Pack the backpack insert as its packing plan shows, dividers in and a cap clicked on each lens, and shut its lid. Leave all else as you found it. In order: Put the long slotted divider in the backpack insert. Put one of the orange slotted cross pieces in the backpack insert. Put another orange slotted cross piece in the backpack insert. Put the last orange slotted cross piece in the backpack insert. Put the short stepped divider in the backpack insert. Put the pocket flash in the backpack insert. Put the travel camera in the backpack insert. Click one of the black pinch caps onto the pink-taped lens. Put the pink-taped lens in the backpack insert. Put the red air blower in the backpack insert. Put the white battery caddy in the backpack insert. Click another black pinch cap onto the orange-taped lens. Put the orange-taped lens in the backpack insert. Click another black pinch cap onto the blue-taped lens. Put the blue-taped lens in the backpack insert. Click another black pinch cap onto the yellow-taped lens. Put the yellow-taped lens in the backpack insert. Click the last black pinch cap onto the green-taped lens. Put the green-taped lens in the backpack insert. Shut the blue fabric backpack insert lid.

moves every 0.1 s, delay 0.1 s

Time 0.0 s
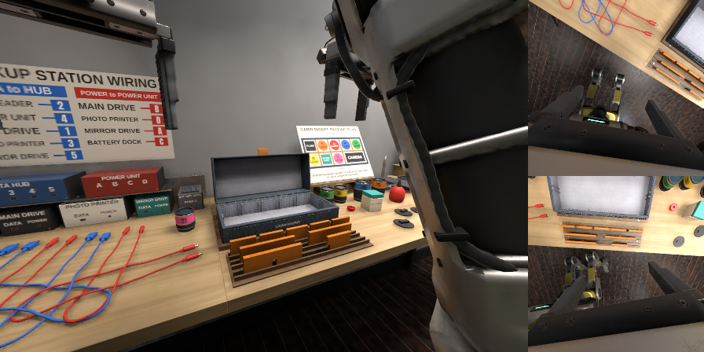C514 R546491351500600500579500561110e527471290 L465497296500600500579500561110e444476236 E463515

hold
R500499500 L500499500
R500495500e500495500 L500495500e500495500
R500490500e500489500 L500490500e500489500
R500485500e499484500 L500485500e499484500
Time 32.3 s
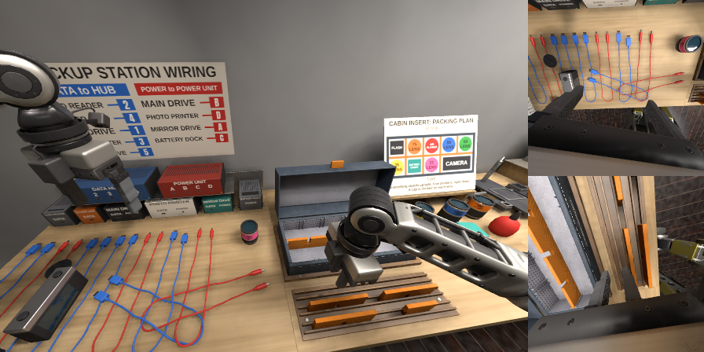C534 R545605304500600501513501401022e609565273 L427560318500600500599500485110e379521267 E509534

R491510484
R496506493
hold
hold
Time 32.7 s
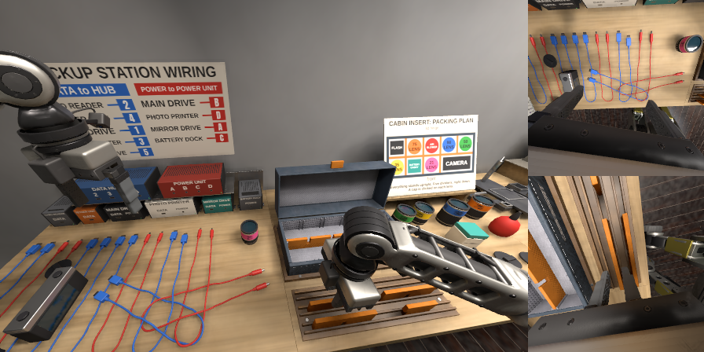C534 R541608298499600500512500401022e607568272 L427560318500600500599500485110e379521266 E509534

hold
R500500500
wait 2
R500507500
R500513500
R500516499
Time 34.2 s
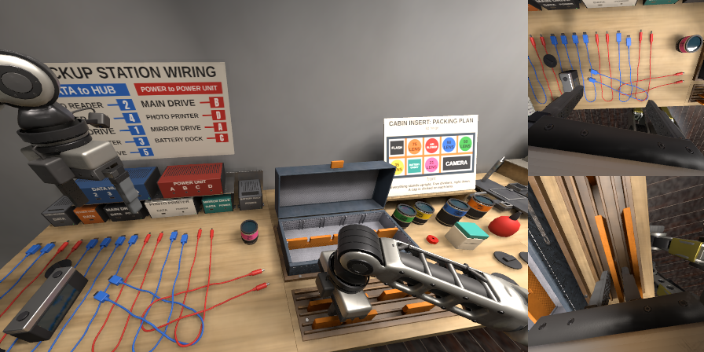C534 R541618297499600500513500401021e607572269 L427560318500600500599500485110e379521266 E509534

hold
hold
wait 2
R500490500
R500478500
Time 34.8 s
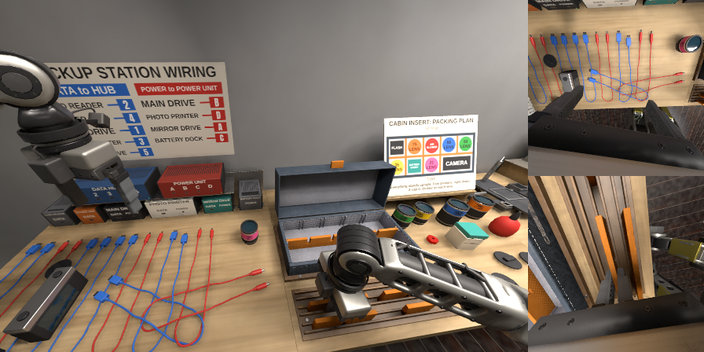C534 R541618297500600500513500401008e607572269 L427560318500600500599500485110e379521266 E509534

R500467500500499500500
R500463500500496500500e501482513
R500471502500490500500e503476514
R500483504499484500500e503477512
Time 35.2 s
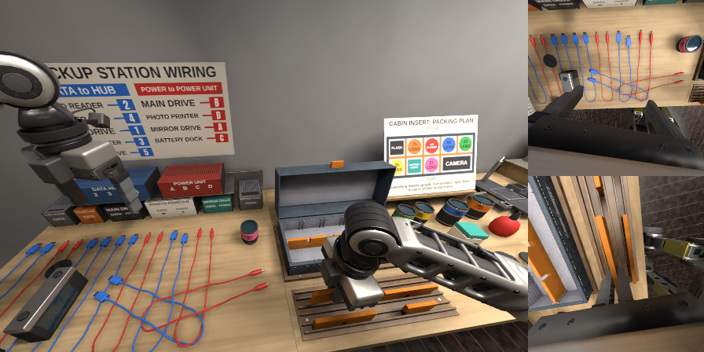C534 R541604298500600501517501402008e607567273 L427560318500600500599500485110e379521266 E509534

R499490507499482500500e500483510
R499494510500482500500e501482509
R498497513500481500500e500485508
R499498515500481500500
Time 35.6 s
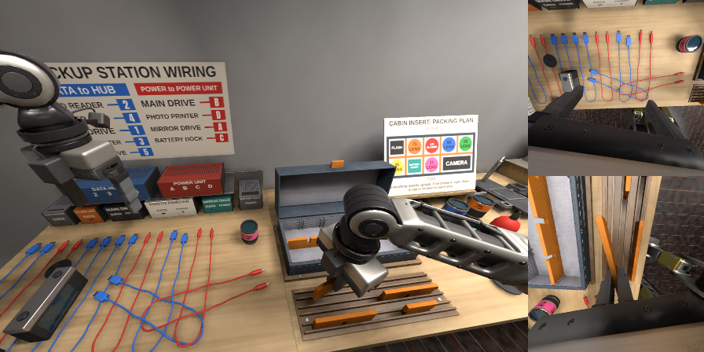C534 R541600302500600500547500412008e608556278 L427560318500600500599500485110e379521266 E509534

R498499516500482501500
R498501517500482500500
R498501517500482500500
R499500517501482500500
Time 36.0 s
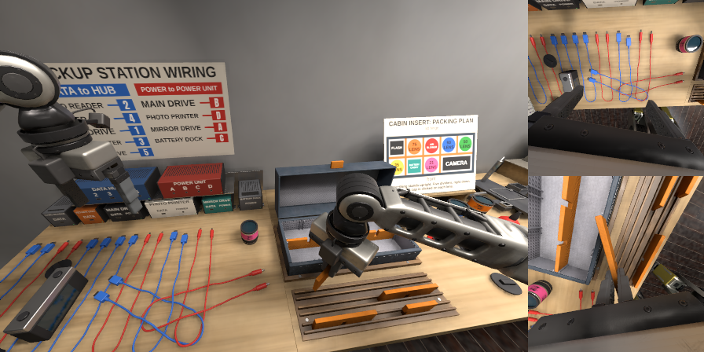C534 R540600309500600499569500428008e606555281 L427560318500600500599500485110e379521266 E509534

R499500516501481500500
R498500516500481500500
R498500517500482500500
R498500517500482500500
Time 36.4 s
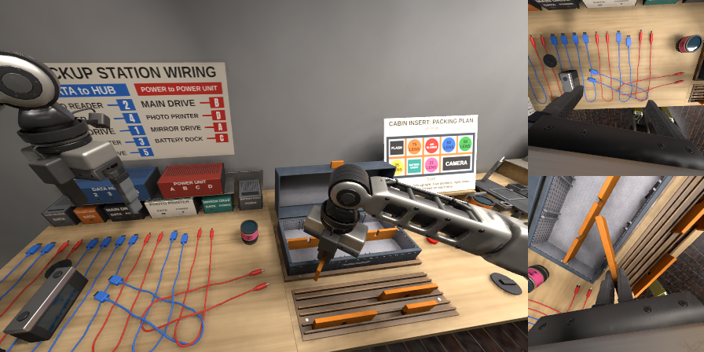C534 R539600317500600500587500450007e603554284 L427560318500600500599500485110e379521266 E509534

R498501516500481500500
R499500516500481500500
R499500517501482500500
R498500517501482500500
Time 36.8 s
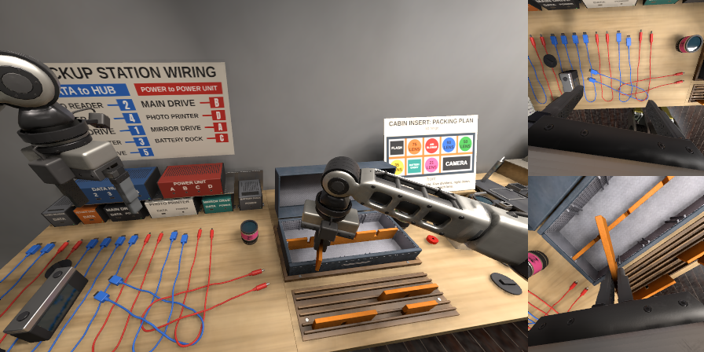C534 R539600324500600500597500477007e600552287 L427560318500600500599500485110e379521266 E509534

R498501516500482500500
R498501516500482500500
R499501514500483500500
R499503510500486500500
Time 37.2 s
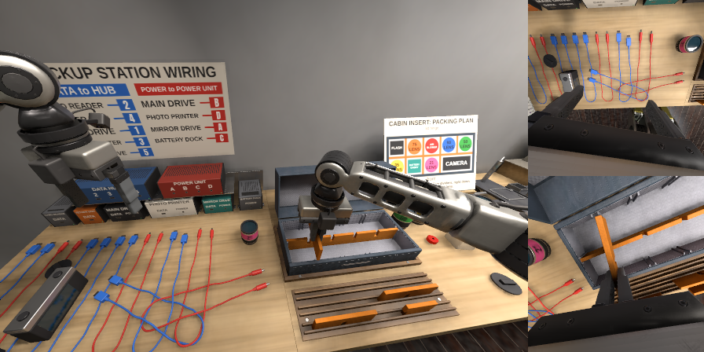C534 R538600330500600500600500501007e597551289 L427560318500600500599500485110e379521266 E509534

R499508507501491500500
R499511506501496500500
R500508503500499500500
hold
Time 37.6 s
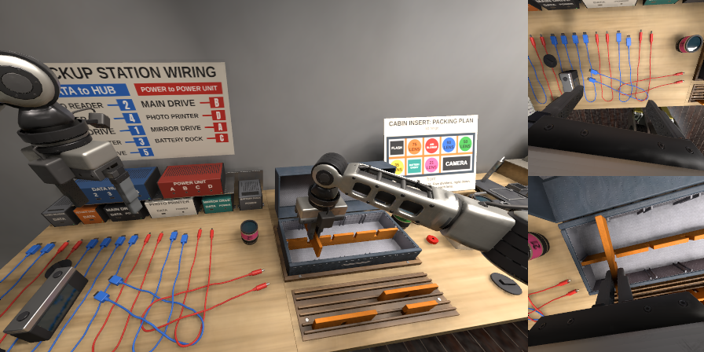C534 R538604333500600500599500512007e595552290 L427560318500600500599500485110e379521266 E509534

hold
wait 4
R500501500
R500503500
R500505499e501499500
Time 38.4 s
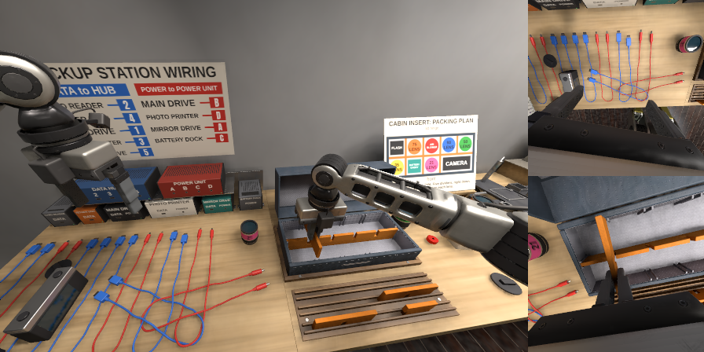C534 R538604333500600500599500512007e595552290 L427560318500600500599500485110e379521266 E509534

R500506499
R500505500
R500506500
R500506500
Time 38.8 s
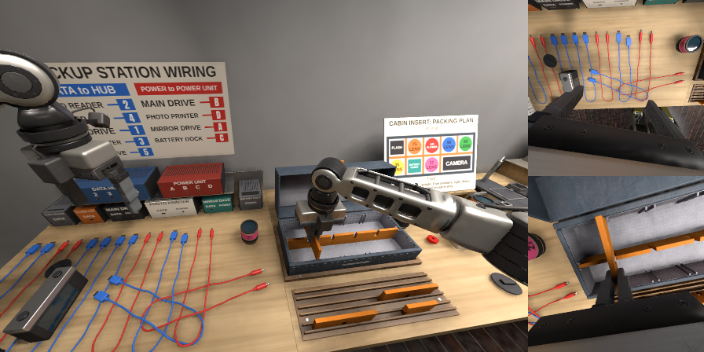C534 R538606333500600500599500512007e595552290 L427560318500600500599500485110e379521266 E509534

R500506500
R500505500
R500505500
R500506500
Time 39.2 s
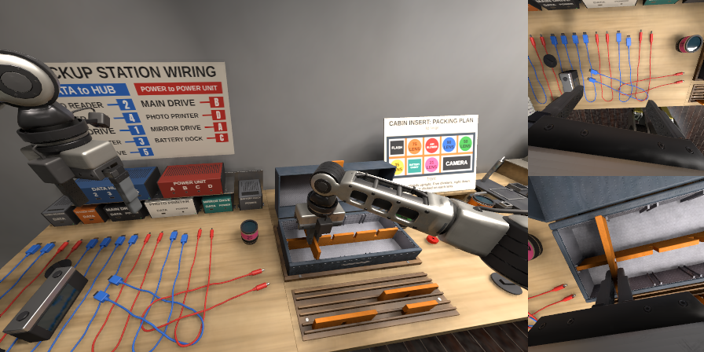C534 R538609333500600500599500512007e595553289 L427560318500600500599500485110e379521266 E509534

R500506500
R500505500
R500505500
R500505500
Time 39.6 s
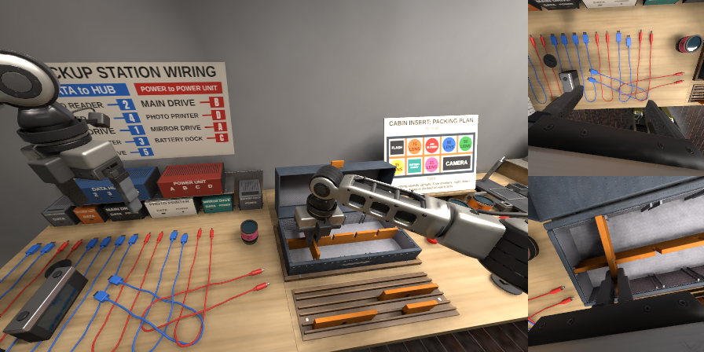C534 R538611333500600500599500512007e595555289 L427560318500600500599500485110e379521266 E509534

R500506500
R500506500
R500506500
R500505500
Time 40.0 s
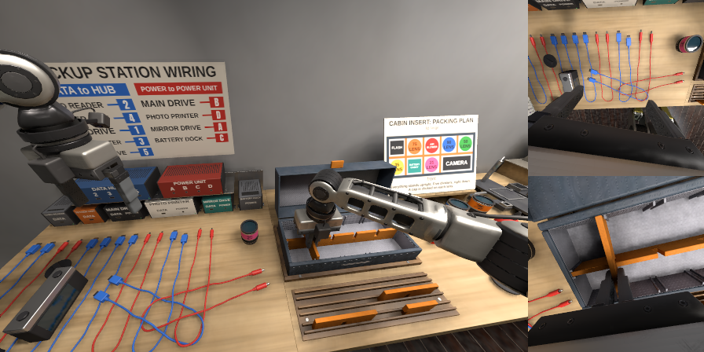C534 R538614333500600500599500512007e595556289 L427560318500600500599500485110e379521266 E509534

R500505500
R500505500
R500506500
R500506500
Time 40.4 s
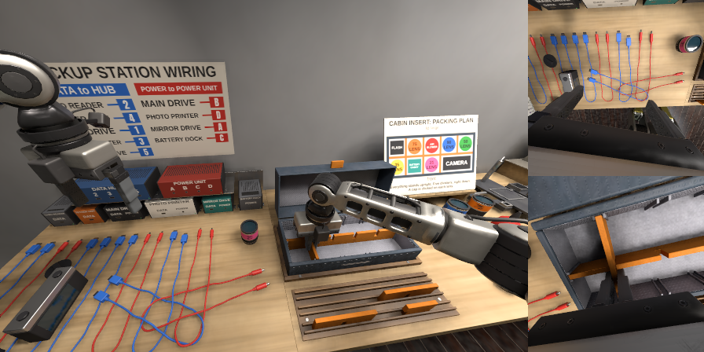C534 R538616333500600500599500512007e594557289 L427560318500600500599500485110e379521266 E509534

R500506500
R500504500
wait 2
R500500500
hold
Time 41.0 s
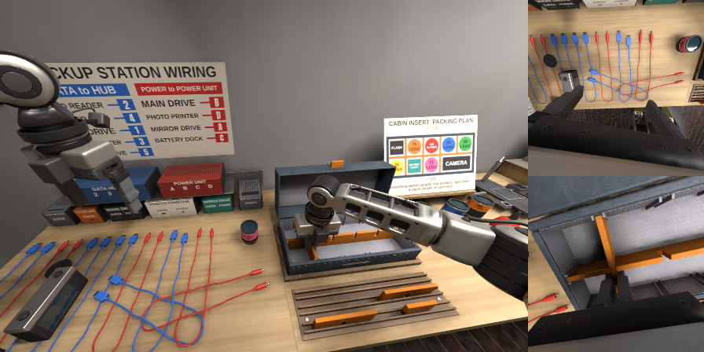C533 R538617333500600500599500512007e594558289 L427560318500600500599500485110e379521267 E509534

hold
hold
R500500500500500500515
hold
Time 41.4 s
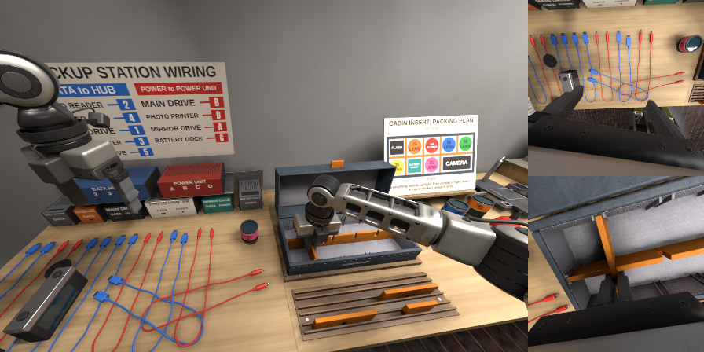C534 R538617333500600500599500512010e594558288 L427560318500600500599500485110e379521266 E509534

hold
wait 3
R500491500
R500481500500499500500
R502474499500494500500
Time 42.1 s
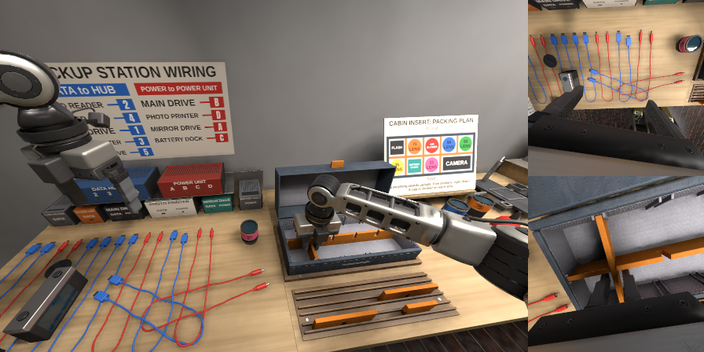C534 R538616333500600500599500512022e594557288 L427560318500600500599500485110e379521266 E509534

R504473498500489500500
R509479496500485500500
R514486493499482500500
R520494490499481500500
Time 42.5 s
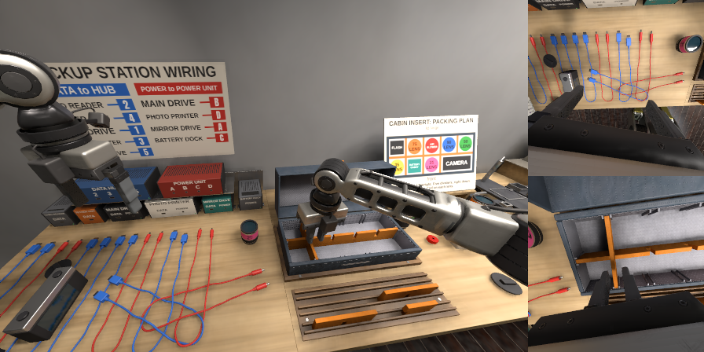C534 R540605332500600500596500527022e597552288 L427560318500600500599500485110e379521266 E509534

R525499488500481500500
R527502487500481500500
R527502487500481500500
R526502487500481500500
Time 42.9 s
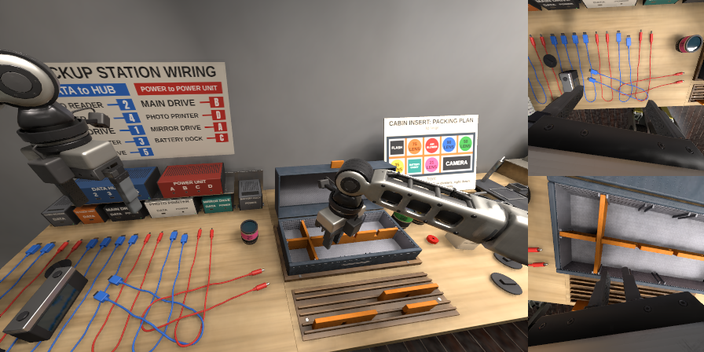C534 R550604327500600500584500554022e606551282 L427560318500600500599500485110e379521266 E509534

R526501487500481500500
R527501486500482500500e519493480
R527502486499482500500e519492479
R526502487499481500500
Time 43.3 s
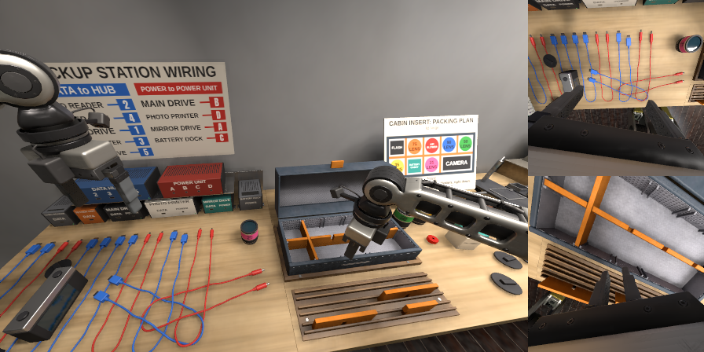C534 R563605321500600500563500578022e618548271 L427560318500600500599500485110e379521266 E509534

R527502487500481499500
R527501487500481500500
R527501487500481500500
R527502487500481500500
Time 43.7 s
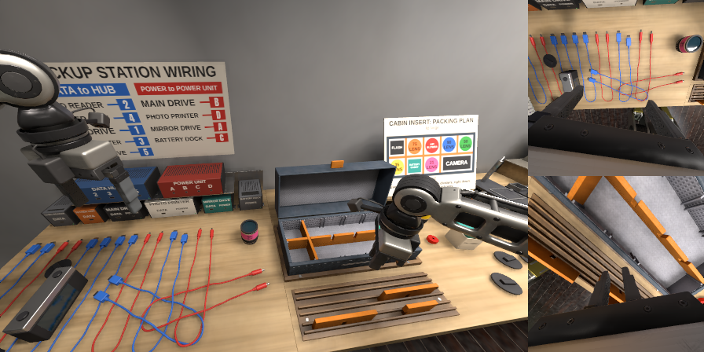C534 R574605315500600500541500591022e623546263 L427560318500600500599500485110e379521266 E509534

R526502487500481500500
R526502487500481500500
R526501487500482500500
R525501487500482500500
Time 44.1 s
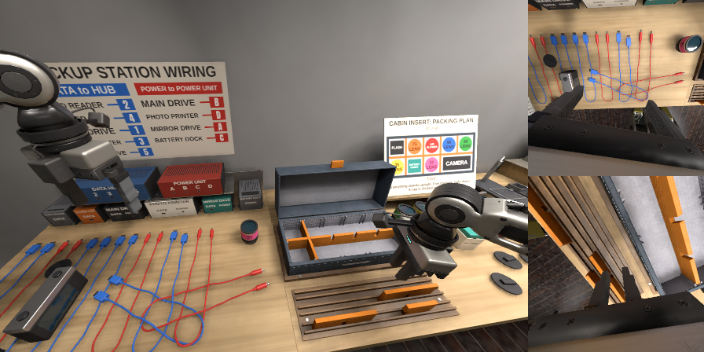C534 R587606309500600500510500599022e629543249 L427560318500600500599500485110e379521266 E509534

R523502488500484499500
R517505492500488499500
R510508495500493500500
hold
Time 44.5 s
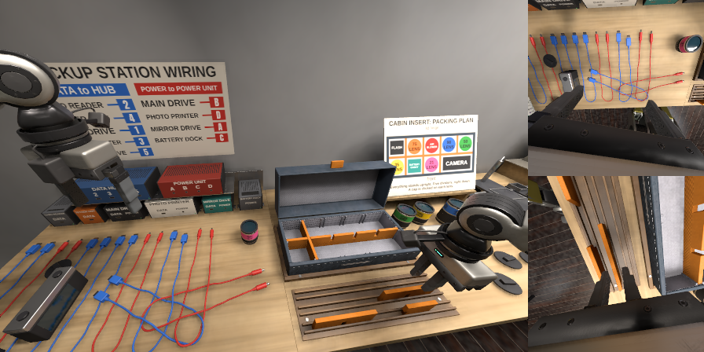C534 R595607305500600500490500600022e631542243 L427560318500600500599500485110e379521267 E509534

hold
hold
hold
hold
R500506500
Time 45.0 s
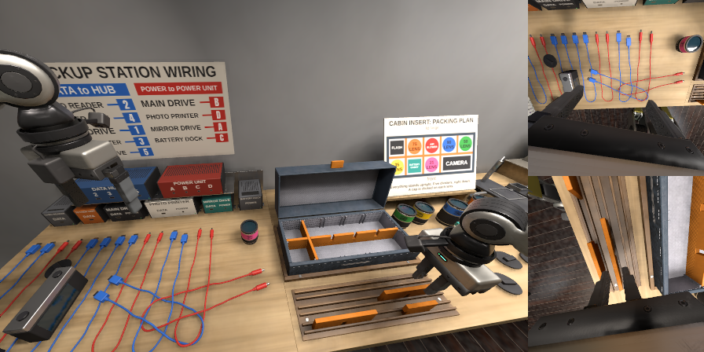C534 R596609304500600500488500599022e631542242 L427560318500600500599500485110e379521266 E509534

R500513500
R499516500
R499516500
R499514500
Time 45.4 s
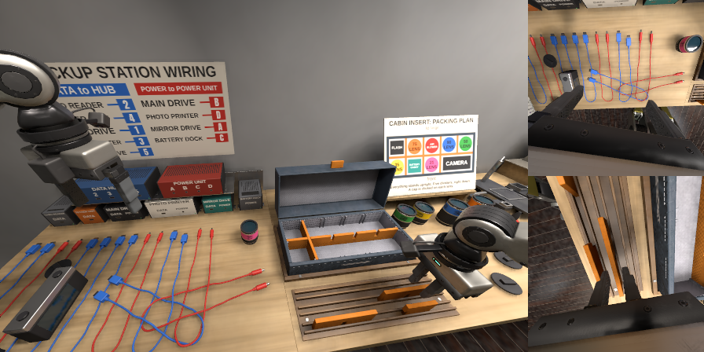C534 R596614304500600500488500599022e631543243 L427560318500600500599500485110e379521266 E509534

R500512500
R500507500
hold
hold
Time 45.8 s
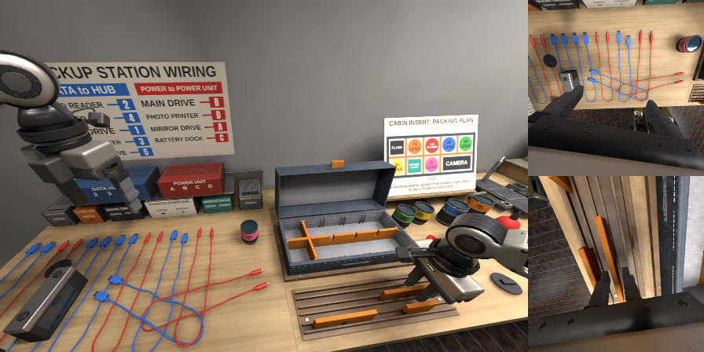C534 R596618304500600500488500599022e631545244 L427560318500600500599500485110e379521266 E509534

R500500500500500500478
R500500500
hold
hold
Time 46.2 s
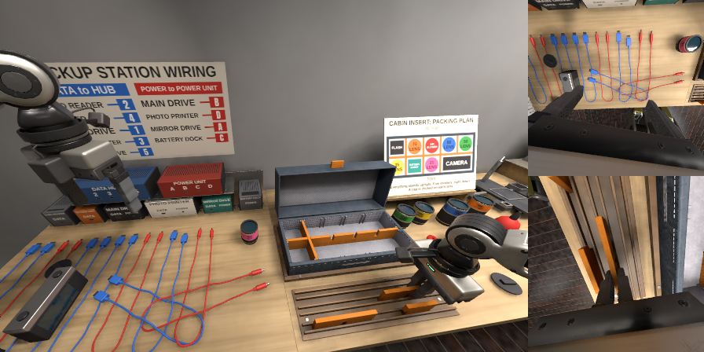C534 R596618304500600500488500599008e631545244 L427560318500600500599500485110e379521266 E509534

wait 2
R500489500
R500477500
R500467500500502500500
R500463500499504500500e502488498
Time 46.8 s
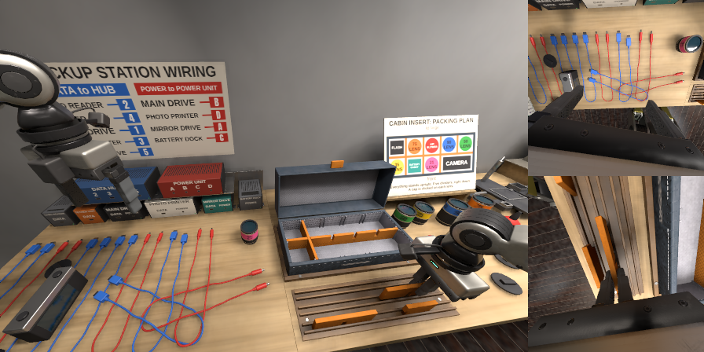C534 R595613304500600501488499599008e631543243 L427560318500600500599500485110e379521266 E509534

R499470502499510500500e501491501
R497482504500515500500e500496503
R495490507500518500500e498498509
R494494510500519500500
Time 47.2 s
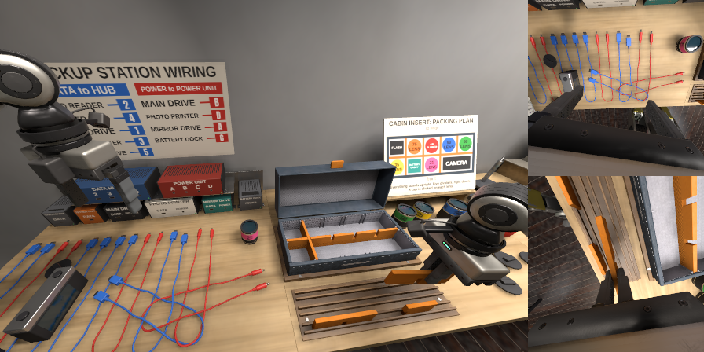C534 R595601305500600500502500600008e632540243 L427560318500600500599500485110e379521266 E509534

R492497513500518500500
R491499515500518500500
R491500516500518500500
R491501516500519500500
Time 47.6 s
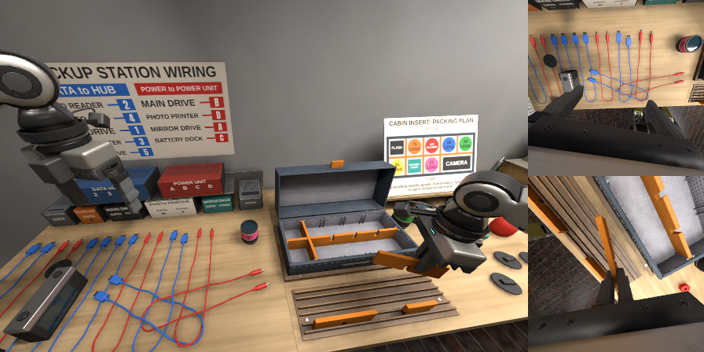C534 R592599310500600500530500595008e630541249 L427560318500600500599500485110e379521266 E509534

R490500515500519500500
R490500515501518500500
R490500516501518500500
R491501516500518500500
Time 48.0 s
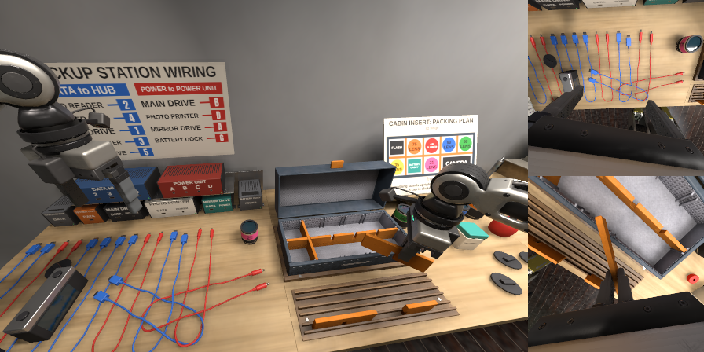C534 R587599317500600500556500583008e627542257 L427560318500600500599500485110e379521266 E509534

R491501515500518500500
R490500515500518500500
R490500515500518500500
R491500516500518500500
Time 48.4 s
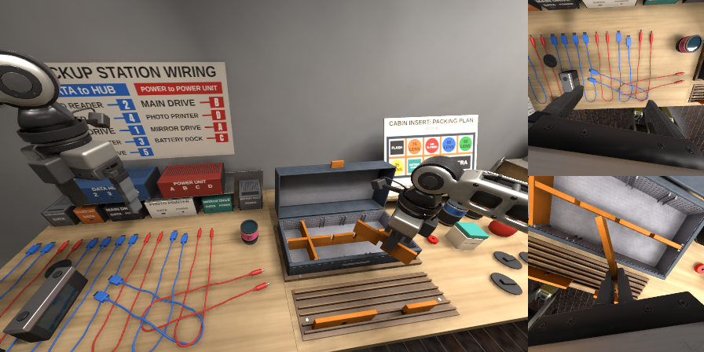C534 R583599324500600500577500564007e623544264 L427560318500600500599500485110e379521266 E509534

R491500516501519500500
R490500516501519500500e490499515
R490500515500518500500
R491501515500518500500
